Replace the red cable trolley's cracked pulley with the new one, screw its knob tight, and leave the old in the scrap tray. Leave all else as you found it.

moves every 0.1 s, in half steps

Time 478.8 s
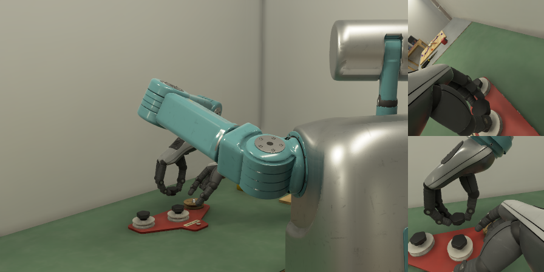C513 R499620593433572482475500597047t515504625i515589626m506543573e610591582 L481618596500600500576500565025t516474624i524434625m506434625e483553548

R531502590499506504500m500500501e536476526 L436504421500504500500m500509497
R531502590499506504500t500499500e534486521 L434504423500504500500
R531502587499504504500e530496517 L437504426
R527502573499504504500e522498511 L447504436497502500500
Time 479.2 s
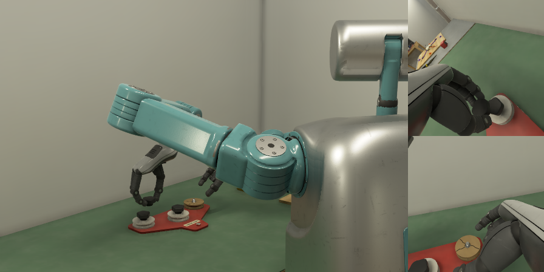C513 R506621612430570484478500598050t515502624i515590626m506543574e617588587 L468619580500600501578499563025t516474624i524434625m506434625e469553531

R520502554499504504500 L459502449497502500500
R511502530 L478502471
L492502491
hold
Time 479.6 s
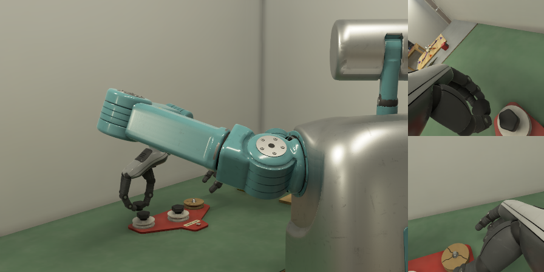C513 R508621617429569485479500598050t515502624i515590626m506543574e619588588 L464619575500600500579500562025t516474624i524434625m506434625e465554523

hold
hold
hold
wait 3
R480518496
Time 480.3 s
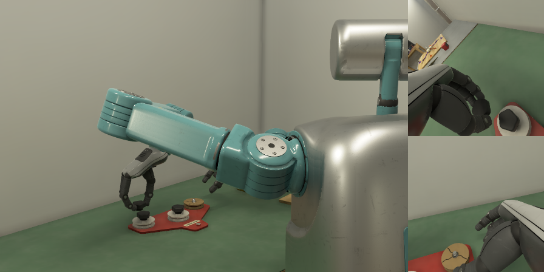C513 R508621617429569485479500598050t515502624i515590626m506543574e619588588 L464619575500600500578500562025t516474624i524434625m506434625e465554524

R460534492501498498500
R455540491501496498500 L500500500
R467540493t500502500i500499500
R480538496t500508500i500494500
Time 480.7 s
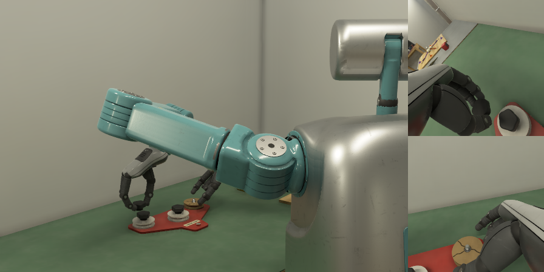C513 R499630615430569484477500597049t515503624i515590626m506543574e610591582 L464619575500600500578500562025t516474624i524434625m506434625e465554524

R486534498t500512500i500490500
R493520499500500500500t500511500i500490500
R498508499500498500500t500510500i500490500
R500502500500500500500t500501500i500499500
